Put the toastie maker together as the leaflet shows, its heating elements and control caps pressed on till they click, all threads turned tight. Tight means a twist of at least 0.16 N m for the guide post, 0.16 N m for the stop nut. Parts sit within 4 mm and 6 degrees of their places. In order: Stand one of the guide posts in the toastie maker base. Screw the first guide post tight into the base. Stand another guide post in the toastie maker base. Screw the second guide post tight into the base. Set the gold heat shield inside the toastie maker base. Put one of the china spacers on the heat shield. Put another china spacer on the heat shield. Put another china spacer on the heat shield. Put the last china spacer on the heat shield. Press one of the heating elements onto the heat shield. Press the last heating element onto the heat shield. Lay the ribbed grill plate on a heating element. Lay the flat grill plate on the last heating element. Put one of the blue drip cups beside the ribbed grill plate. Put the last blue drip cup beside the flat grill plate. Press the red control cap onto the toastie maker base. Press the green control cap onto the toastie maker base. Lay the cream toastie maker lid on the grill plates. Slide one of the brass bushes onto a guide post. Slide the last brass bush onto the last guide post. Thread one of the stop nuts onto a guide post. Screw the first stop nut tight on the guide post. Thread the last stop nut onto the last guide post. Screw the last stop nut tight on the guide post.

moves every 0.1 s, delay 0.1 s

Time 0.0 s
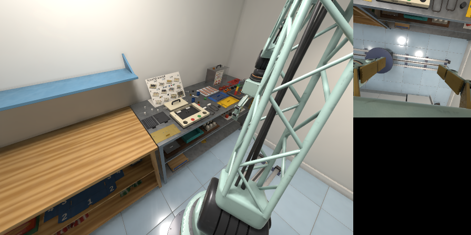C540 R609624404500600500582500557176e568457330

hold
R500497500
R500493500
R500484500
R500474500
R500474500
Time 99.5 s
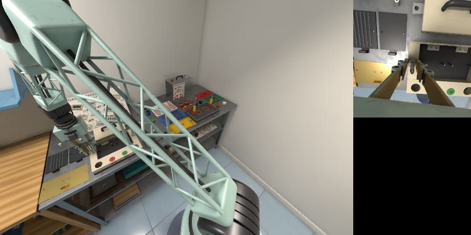C540 R355666363500600500582500557032e426495325

R500500500500459500500
R500500500500459500500
R500500500500459500500
R500500500500459500500
R500500500500459500500
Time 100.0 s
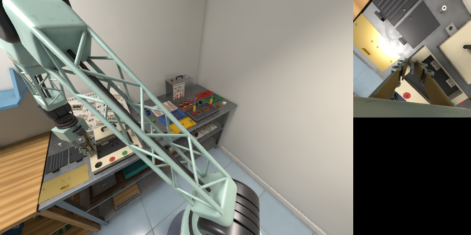C540 R355666363500600500520500598032e426495325

R500500500500458500500
R500500500500458500500
R500500500500459500500
R500500500500459500500
R500500500500459500500
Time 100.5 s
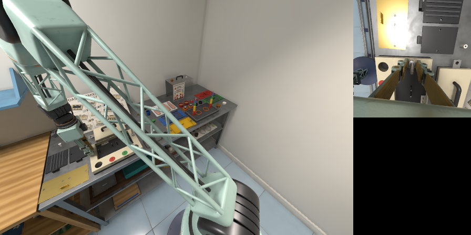C540 R355666363500600500440500580032e426495325

R500500500500459500500
R500500500501459500500
R500500500501459500500
R500500500500459500500
R500500501500458500500
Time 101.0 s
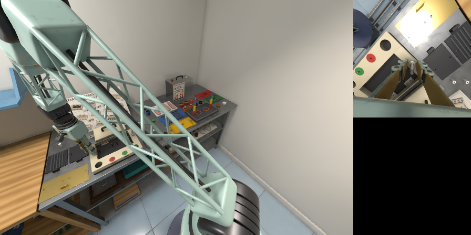C540 R355666363500600501403500524032e426495325

R500500501500458500500
R500500500500459500500
R500500500500459500500
R500500500500459500500
R500500500500461500488
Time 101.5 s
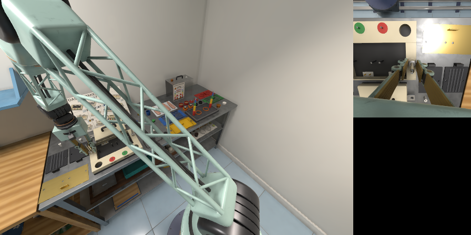C540 R355666363500600500418500443032e426495325

R500500500500473500500
R500500500500486500500
R500500500500495500500
hold
hold
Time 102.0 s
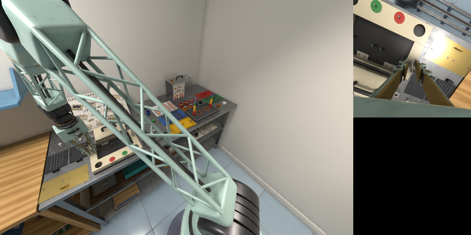C540 R355666363500600500436500423024e426495325

R500500500500501500494
hold
R500500500500500500500
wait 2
R500500500500517500500
R500500500500534500500
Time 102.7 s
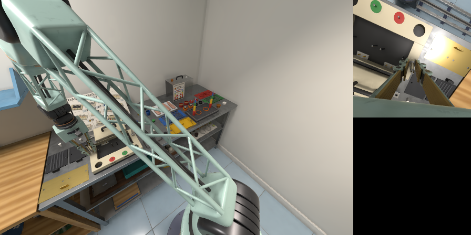C540 R355666363500600500434500425024e426495325

R500500500500541500500
R500500500500541500500
R500500500500541500500
R500500500500541500500
R500500500500542500500
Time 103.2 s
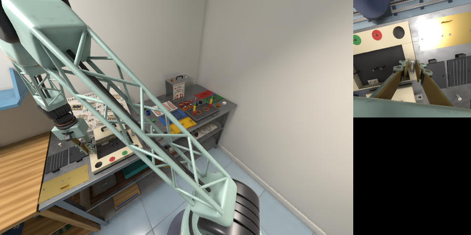C540 R355666363500600500402500482024e426495325

R500500500500542500500
R499500500500541500500
R499500500500541500500
R499500500500541500500
R499500500500541500500
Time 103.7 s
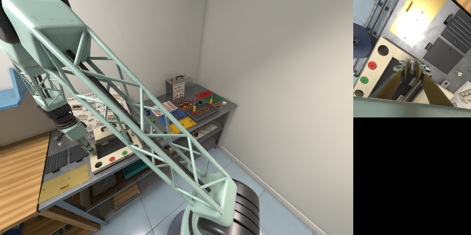C540 R355666363500600500417500556024e426495325

R499500500500541500500
R499500500500542500500
R499500500500542500500
R499500500500541500500
R499500500500541500500
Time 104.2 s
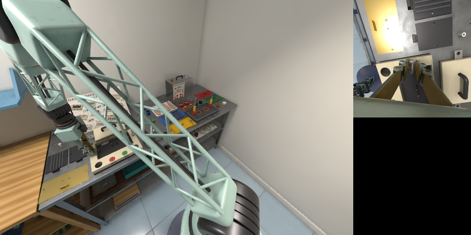C540 R355667363501600500486500599024e426496325

R499500500500541501500
R499500500500541501500
R499500500500541500500
R499500500500542500500
R499500500500542500500
